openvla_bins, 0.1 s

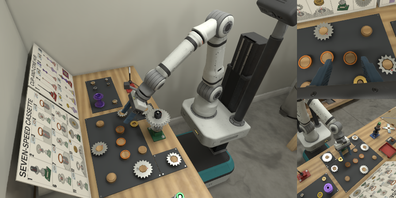R -106 78 896, -59 70 40, -26 -63 73, 57. Camera 762, 3 -75 -66

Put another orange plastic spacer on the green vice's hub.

121 134 134 128 133 131 133
